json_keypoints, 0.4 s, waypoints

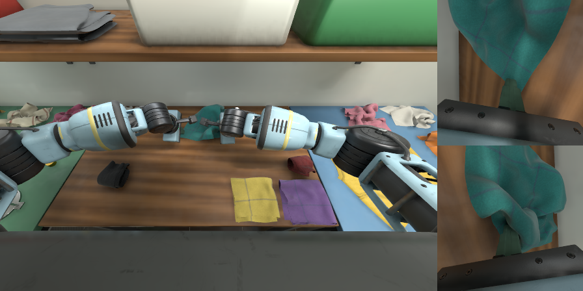R 610 -17 797, 56 12 -82, 82 4 57, 0. L 611 161 797, 51 -7 -86, -86 4 -51, 0. Base. Head 0 54. Camera 197 0 1271, 58 0 -81, 0 -100 0
{"right": {"points": [542.0, -32.3, 895.1, 601.3, -17.8, 791.4, 617.8, -17.0, 802.8]}, "left": {"points": [549.6, 169.3, 899.6, 601.9, 161.2, 791.4, 619.1, 160.4, 801.6]}, "base": [0.0, 0.0, 0.000], "head": [0.002, 0.949]}

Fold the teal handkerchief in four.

{"right": {"points": [522.9, -20.7, 894.3, 582.0, -6.2, 790.4, 598.5, -5.4, 801.8]}, "left": {"points": [532.8, 204.1, 897.9, 584.6, 196.2, 789.5, 601.9, 195.4, 799.6]}, "base": [-0.4, -0.1, 0.000], "head": [0.001, 0.948]}
